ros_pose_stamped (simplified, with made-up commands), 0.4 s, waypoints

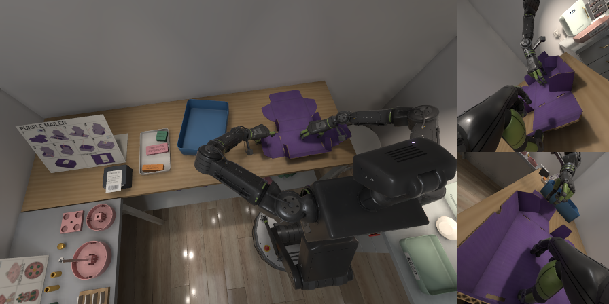R 469 -110 17, 7 1 -100, 13 99 2, 76, tips 15 -1 124, 24 89 125, 6 91 125, -10 41 65, -21 40 58. L 463 157 75, 9 -36 -93, -21 90 -37, 37, tips 16 -12 115, 15 -85 116, 6 -44 74, -10 -40 66, -22 -39 59. Base. Camera -61 403 1130, 41 -3 -91, -14 -99 -3
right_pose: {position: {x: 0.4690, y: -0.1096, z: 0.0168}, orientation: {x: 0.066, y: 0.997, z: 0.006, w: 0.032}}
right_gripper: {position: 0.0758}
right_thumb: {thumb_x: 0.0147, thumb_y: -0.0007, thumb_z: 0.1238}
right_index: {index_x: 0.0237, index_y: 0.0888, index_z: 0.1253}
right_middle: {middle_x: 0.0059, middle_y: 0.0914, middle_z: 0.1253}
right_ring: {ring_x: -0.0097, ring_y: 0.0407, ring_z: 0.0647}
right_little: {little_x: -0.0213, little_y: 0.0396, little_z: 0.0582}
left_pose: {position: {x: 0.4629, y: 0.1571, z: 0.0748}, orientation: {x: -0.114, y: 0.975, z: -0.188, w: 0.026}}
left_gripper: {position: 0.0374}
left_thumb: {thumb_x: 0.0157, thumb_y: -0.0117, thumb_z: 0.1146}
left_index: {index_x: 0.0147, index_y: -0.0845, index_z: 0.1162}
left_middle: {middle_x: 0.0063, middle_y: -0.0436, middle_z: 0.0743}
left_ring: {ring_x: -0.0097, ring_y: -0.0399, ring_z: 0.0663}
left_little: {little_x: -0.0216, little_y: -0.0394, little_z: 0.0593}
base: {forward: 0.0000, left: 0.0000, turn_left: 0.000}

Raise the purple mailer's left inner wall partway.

right_pose: {position: {x: 0.4673, y: -0.1130, z: 0.0030}, orientation: {x: 0.065, y: 0.997, z: -0.002, w: 0.031}}
right_gripper: {position: 0.0738}
right_thumb: {thumb_x: 0.0147, thumb_y: 0.0023, thumb_z: 0.1241}
right_index: {index_x: 0.0236, index_y: 0.0917, index_z: 0.1254}
right_middle: {middle_x: 0.0059, middle_y: 0.0905, middle_z: 0.1259}
right_ring: {ring_x: -0.0098, ring_y: 0.0407, ring_z: 0.0648}
right_little: {little_x: -0.0205, little_y: 0.0397, little_z: 0.0575}
left_pose: {position: {x: 0.4634, y: 0.1917, z: 0.0508}, orientation: {x: -0.150, y: 0.969, z: -0.194, w: 0.031}}
left_gripper: {position: 0.0361}
left_thumb: {thumb_x: 0.0157, thumb_y: -0.0115, thumb_z: 0.1150}
left_middle: {middle_x: 0.0063, middle_y: -0.0435, middle_z: 0.0739}
left_ring: {ring_x: -0.0097, ring_y: -0.0399, ring_z: 0.0662}
left_little: {little_x: -0.0214, little_y: -0.0391, little_z: 0.0600}
base: {forward: 0.0000, left: -0.0002, turn_left: -0.002}
